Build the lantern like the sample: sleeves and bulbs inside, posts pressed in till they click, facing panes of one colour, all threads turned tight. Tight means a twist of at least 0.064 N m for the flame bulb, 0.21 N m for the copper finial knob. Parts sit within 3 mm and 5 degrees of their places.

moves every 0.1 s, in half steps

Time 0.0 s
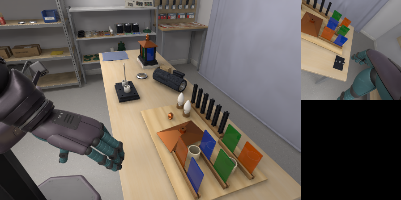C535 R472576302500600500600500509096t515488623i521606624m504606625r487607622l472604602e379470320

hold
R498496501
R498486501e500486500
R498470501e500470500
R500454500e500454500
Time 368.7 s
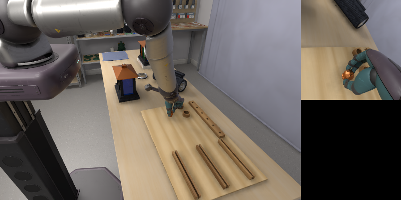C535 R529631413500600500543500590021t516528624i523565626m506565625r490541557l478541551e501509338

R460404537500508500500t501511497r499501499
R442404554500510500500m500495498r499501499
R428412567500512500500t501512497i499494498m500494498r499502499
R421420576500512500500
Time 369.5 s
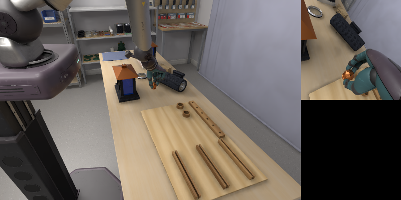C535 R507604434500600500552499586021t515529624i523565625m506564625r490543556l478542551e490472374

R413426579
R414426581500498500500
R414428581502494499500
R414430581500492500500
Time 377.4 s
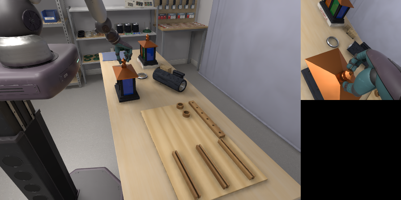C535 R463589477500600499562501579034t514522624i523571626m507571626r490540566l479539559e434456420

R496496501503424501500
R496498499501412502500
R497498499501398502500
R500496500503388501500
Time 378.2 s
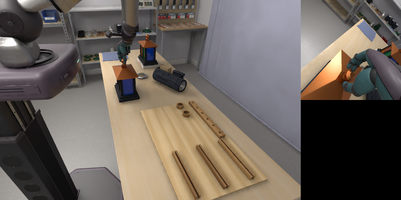C535 R462588477500600498445501583034t514522624i523571626m507571626r490540566l479539559e488477391

R504496499503374501500t501505500i500494500m500494500
R501498497503412501500
Rt500505500i500494500m500494500
R499498496t500505500i500494500m500494500
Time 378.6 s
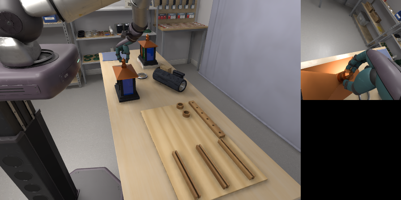C535 R463588477501600500413500549024t515527625i524566626m507565626r490540566l479539559e495493390

R499498496500508500500t500500499i500498499m500498499
R499498496500550500500t500505498i500496498m499497498r500500499
R499500496500594500500t501510497i499494498m499495497r500500497l500500498
R497498497500626500500t502513497i499493498m499494497l501500497
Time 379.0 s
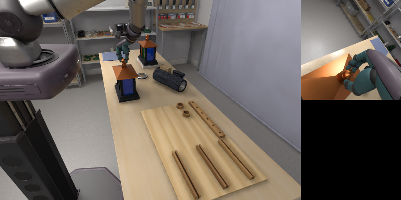C535 R463588477501600499432501573022t514528624i524565625m506564625r490540565l479539558e494488388

R495498498500636500500m500494498r500500497
R497498497501632502500r500500497l501501497
R499498496502624499500r500500497
R499496498502616499500t504512497r500500497l500500498
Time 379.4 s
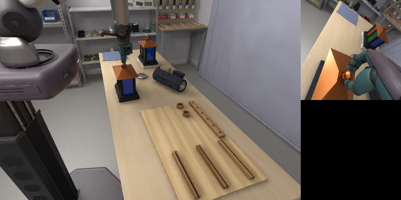C535 R463589477499600499500501600021t513528624i524564625m506564625r490540561l479540555e475465399

R501496497501608497500t505512497r500500497l500500498e310434612
R501496497501602497500
R501496497501584496500r500501497l500501498
R499494498501560496500
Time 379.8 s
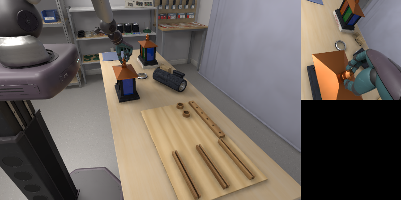C535 R463589477499600499552501586021t514528624i524564625m506564625r490541558l479540552e446456416

R499496498501540497500
R499496498501530497500
R499496498502528499500r500501499l500501499
R497496499501526497500
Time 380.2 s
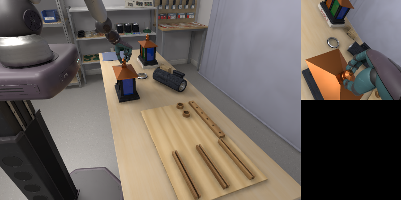C535 R463589477499600500566501575021t515528624i524564625m506564625r490542557l478541551e432456421

R497496499500526500500
R499496498500524500500r499501499
R499498498500524500500
R499498498499524498500
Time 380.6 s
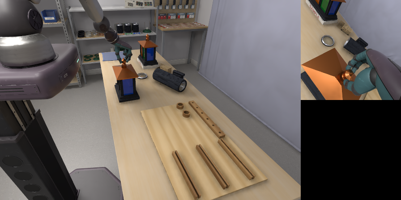C535 R463589477499600500576501565021t515528624i524564625m506564625r490542556l478542551e421458424

R499498496499526498500e396530523
R498496501501526497500e413530517
R499496503504536499500
R500496500502548499500
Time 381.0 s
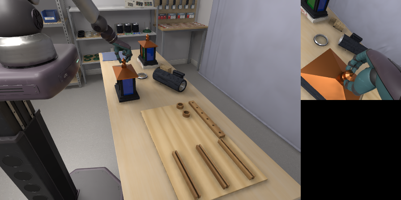C535 R463588477500600501586499550021t514527624i524563625m506564625r490542556l478542551e407462427

R499496498500558500500
R499496498498562501500e551498501
R499496498500578500500
R501496497500602500500t505513497r500501500
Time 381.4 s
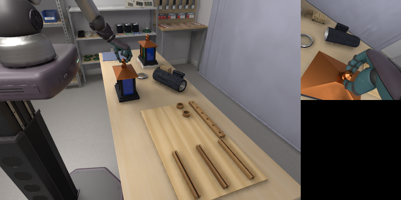C535 R463588477501600500599499513021t514527624i524563625m506564625r490542556l478542551e416461427

R499496498501600502500e528534526
R499496498499570503500
Rt502507499i499497499m500497499
R499496498t499500500i500499500m500499500r500499500
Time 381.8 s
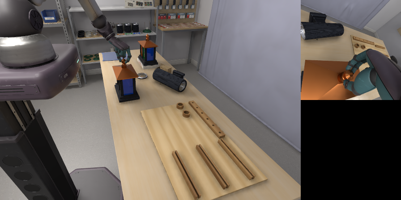C535 R463588477500600500597500476021t515528624i524564625m506564625r490543556l478542551e419465431

R499496498500504500500t499497500i500502500m500502500
Rt500495500i500504500m500504500
hold
Rt500498500m500503500
Rt501500500i500503500m500503500r500498502l500499501
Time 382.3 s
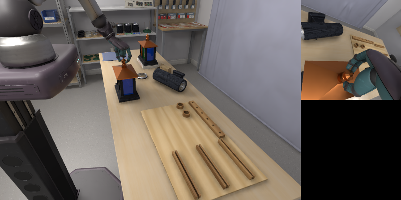C535 R463588477500600500597500474030t514523624i524568625m506568626r490542556l478542551e419465431

Rr500498506l501498505
R499500498500498500500r500500505l500499504
R499500498500486500500r500500504l500499503
R501500496502468499500r500500502l500500502
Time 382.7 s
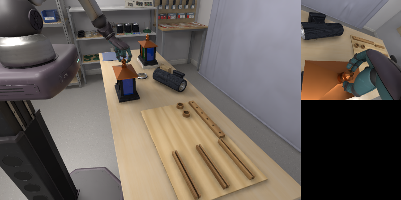C535 R463588477500600500597500477032t515523624i524570625m506571626r490541562l478540555e419465430

R501498497502434499500r500500502
R501498497502406499500r500500502l501500502e473472478
R499498496500410500500r500500502
R494500496500432500500r500500502l500500502
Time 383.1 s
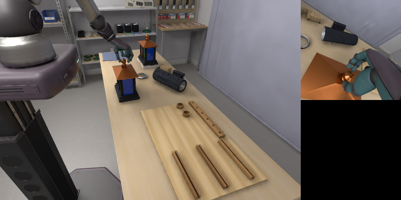C535 R464588477500600500598500520033t515523624i524570625m506571626r490541564l479540557e416461427

R496500495500454500500r500500502l500500502
R497500497500464500500
R499498496500468500500
R500498500502468499500
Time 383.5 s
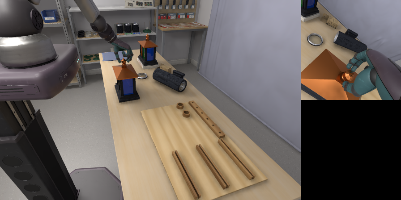C535 R463588477500600500590500544033t515523624i524570625m506571626r490541566l478539559e412461426

R501500496500468500500e460512507
R498500494498468501500
R499500492498462501500
R502500495500452500500
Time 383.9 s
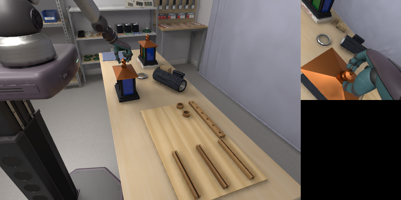C535 R463589476500600499580501560033t515523624i524570625m506571626r490541566l478539559e414460426

R503498501502442499500
R499496503503436501500
R497494503503430501500
R498496501503420501500
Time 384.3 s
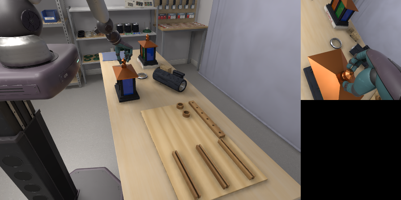C535 R463589477500600499554501584033t515523624i524570625m506571626r490541566l478539559e440456418

R497496499503410501500
R499498498503400501500
R501498497502394499500
R502496499502388499500
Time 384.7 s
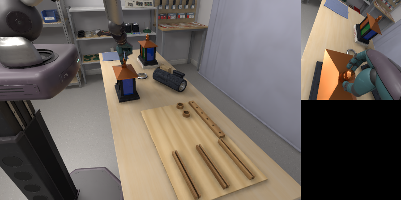C535 R462589477499600499502501600033t515523624i524570625m506571626r490541566l478539559e469462403

R504494499502378499500e667640385
R506494498503370501500
R506496498503366501500
R505498496503376503500e552626499
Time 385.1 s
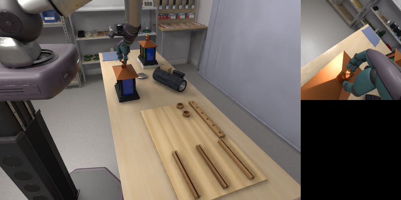C535 R463588477501600499436501577033t515523624i524570625m506571626r490541566l478539559e494485387

R501500496501416502500e512560528
R497498497501456502500e486500539
Re473464537
Re466452537
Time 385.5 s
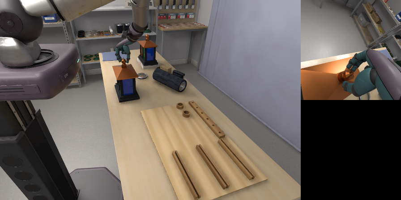C535 R463588477500600500412500548033t515523624i524570625m506571626r490541566l478539559e494490392

Rt500504500i500496500m500494500e466454535
Rt500505500i500495500e473466526
Rm500494499
R499498498500502500500t500504500i500495500m500499499
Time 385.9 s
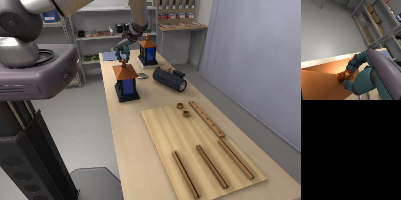C535 R463588477500600500412500548024t515527624i524566625m506566626r490541566l478539559e489484396

R499500496500506500500t500499500i500495500
R499500498500542500500t500503499i499498499m500497499
R497500499500586500500t501508498i499497499m500494499r500500497l501500498
R499498496500622500500t501511498i499497499
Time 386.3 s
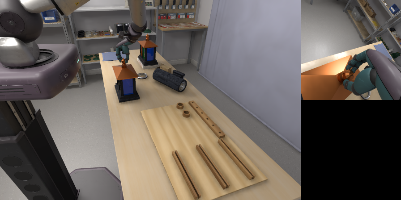C535 R463589477500600500419500558023t515527624i524565625m506565625r490541566l478539559e488480394

R499498496500636500500t501509498m500496499r500500497l501500497
R497498497500640500500r500500497
R497498499502640499500t502510498i499496499m500495498r500500497l501500498e383414572
R499498498501638497500t502511497i499495499r500500497l500500498e363426592
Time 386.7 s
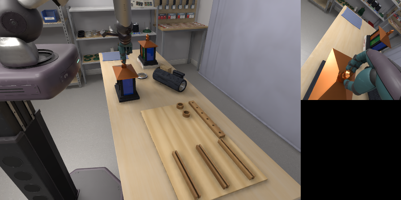C535 R463589477499600499493501600022t514528624i524564625m506564625r490540562l479540556e476466398

R499498498501634497500t503512497m500495498r500500497l500500498
R501496497499628498500l500500498
R501496497499624498500r500501497l500501498e372484583
R500496500499624498500l500501498e408504566
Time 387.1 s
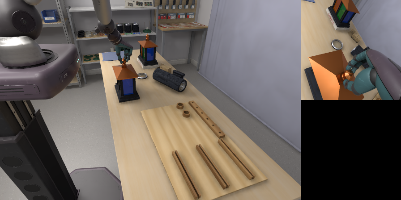C535 R463589477499600501563501577022t515527624i523564625m506564625r490541558l479540553e453458413

R500496500499630498500
R499498498497636499500
R497498497497638499500i500498498m500498499r499501499l500501499
R495498498498624501500i500498499
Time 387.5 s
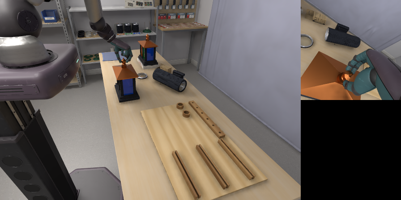C535 R464588477500600501599500511022t514526625i523563625m506562624r490541557l478541552e445463422

R496498499498582501500r500501499
Rt502509498i500498500m500499500
R498498501498514501500t500501500i500499500m500499500
Rt500497500i500501500m500501500r500499501
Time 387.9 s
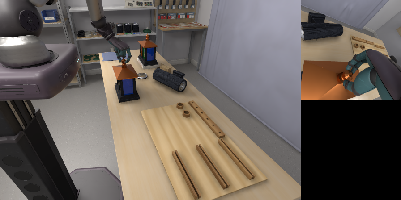C535 R463588476501600500597499475023t514526625i524564625m507563625r490542556l478542551e445467426

Rt500495500i499503500m500503500
Rt500495500i499504500m500505500
Rt500497500i500504500m500505500r500500501l500499501
Rt501500500i500503500m500504500r500500503l500500503
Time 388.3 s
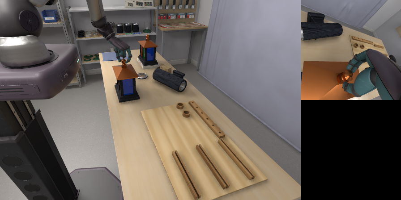C535 R463588477500600500597500474032t514521625i523568625m507568625r490541557l478541551e445468427

Ri500502500m500503500r500499503l500499503
Rt501502500i500502500r500499507l501497504
Rl501498505
R497500499502496499500
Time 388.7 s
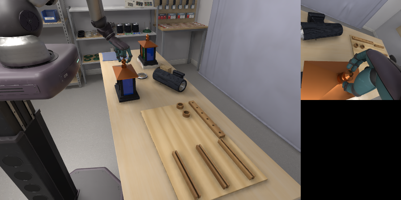C535 R463588477500600500597500475033t515522625i523570625m507571625r490540564l479539556e445468427

R497500499503482501500r500500502l500501503
R497500499503458501500l500500502
R497498499501422502500
R499498498500392500500
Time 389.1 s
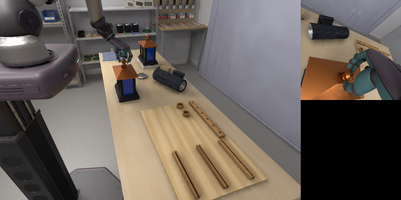C535 R463589477500600501600500495033t515523625i523571625m507571625r490540566l479539560e445465424

R497498499500374500500
R497498497500368500500
R494500494500370500500e559478444
R495500491500372500500e593496432
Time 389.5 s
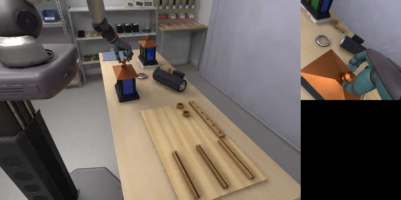C535 R463588478500600500577500564033t515523625i523571625m507571625r490540566l479539560e450459416

R495500493500370500500e624516419
R498498494501366502500e639534407
R499498496501364502500
R503496497503364501500
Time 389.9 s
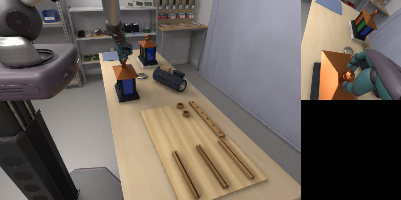C535 R462589477499600499511501599033t515523625i523571625m507571625r490540566l479539560e470462403

R503498497503364501500e610582432
R505498496503364501500
R504496499503364501500
R504496499503374501500t500506500i500496501m500496501
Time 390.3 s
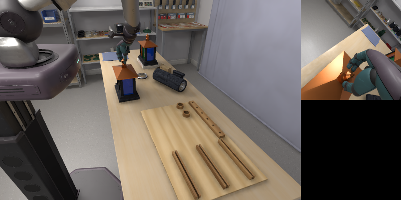C535 R462589477500600499437501577033t515523625i523571625m507571625r490540566l479539560e485476395

R504498499501414502500
R501498497500456500500t500506500i500495500m500495500
Rt500499500i500493500m500494500
R497498499500508500500i500493500m500494500
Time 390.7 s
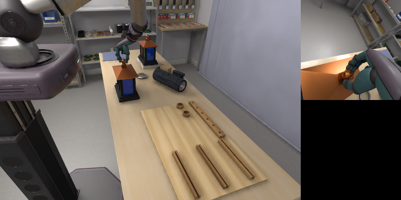C535 R463589477500600499412501548024t516526625i524565626m507566626r490540566l479539560e488483397

R497498499500550500500t500503499i500498499m500499499
R501498497500594500500t500510498i500499498m500499498l500500499
R501498497500626500500t501516496i499498498m499497498r500500497l501500497
R497498497502638499500t502516496i499495498m499495498
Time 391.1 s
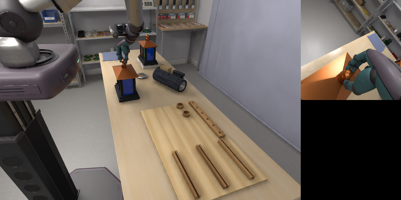C535 R463589477500600499440501580022t514527624i524564625m506565625r490540565l479539559e486476394

R496498499502642499500t503514496i499493498m500494498r500500497l501501497
R497498499502642499500r500500497l501501497e385420572
R499496498502638499500i499494499r500500497
R499496498501634497500t505515496i499495499r500500497l500500498e351448596
